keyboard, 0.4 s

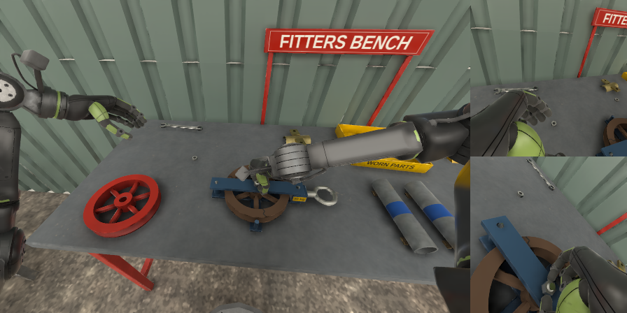R 71 441 352, -1 100 -1, -29 1 96, 12, tips 15 27 107, 19 63 108, 6 45 63, -10 41 57, -22 40 52. L -272 253 399, 67 74 -5, -7 0 -100, 58, tips 15 -10 124, 21 -83 125, 4 -83 125, -12 -84 122, -27 -86 109. Base. Head -7 42. Camera 495, 0 67 74, 100 0 0

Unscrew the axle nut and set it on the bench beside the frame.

R> s2 e46 l1 thumb 0 1 -1 index 0 1 0 L> a1 x1
